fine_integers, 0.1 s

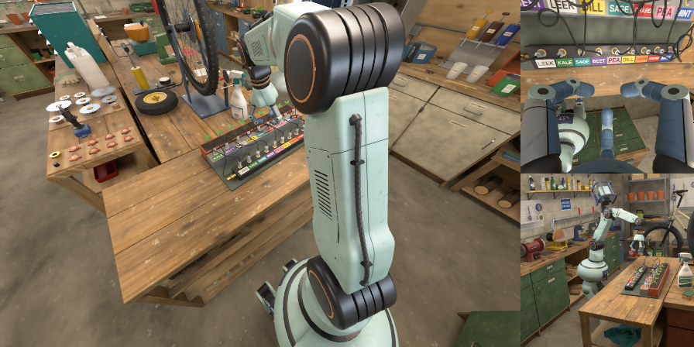R 480 -209 1112, -4 -22 -97, -44 -87 22, 41, tips 0 -28 133, 25 14 133, -25 14 133. Base. Camera 34 165 1510, 50 -37 -78, -60 -80 0
48039,-20863,111216,28378,-6660,106,4099,0,-2842,13259,2498,1428,13259,-2461,1396,13279,0,0,0

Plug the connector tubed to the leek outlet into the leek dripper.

44873,-24477,111262,28344,-6658,69,4715,0,-3199,13310,2744,1549,13256,-2731,1521,13276,-5,-14,0
